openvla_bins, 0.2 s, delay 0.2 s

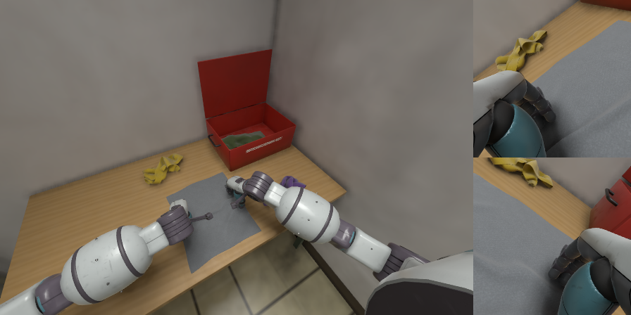R -3 188 837, 0 69 72, -51 -62 59, 64, tips 22 17 153, 30 101 155, 6 101 155. L -210 268 758, -1 70 71, 46 64 -62, 64, tips 21 -16 153, 30 -101 155, 6 -101 154. Base. Head -12 45. Camera 1546, 0 -71 -71

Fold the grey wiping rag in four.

128 128 128 128 128 128 147 128 131 128 128 128 128 128 128 128 128 128 128 128 128 128 144 128 128 128 128 128 128 128 127 129 128 128 128 128 128
